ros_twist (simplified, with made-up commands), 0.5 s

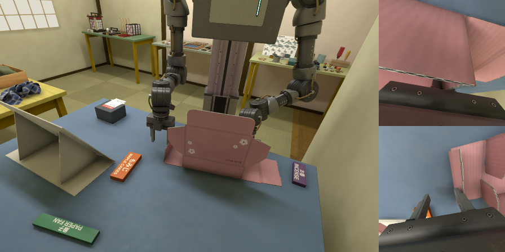R 375 -253 62, 6 -2 -100, 7 100 -2, 60. L 411 108 22, 53 -3 -84, 6 100 0, 2. Base. Camera 1018 -50 586, -83 -10 -55, -16 99 6

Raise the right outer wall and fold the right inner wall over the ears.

right_twist: {linear: {x: 0.000, y: 0.037, z: 0.051}, angular: {x: 0.02, y: -0.33, z: 0.00}}
right_gripper: {position: 0.060}
left_twist: {linear: {x: 0.000, y: 0.000, z: 0.000}, angular: {x: 0.00, y: 0.00, z: 0.00}}
left_gripper: {position: 0.000}
cmd_vel: {linear: {x: 0.000, y: 0.000}, angular: {z: 0.000}}
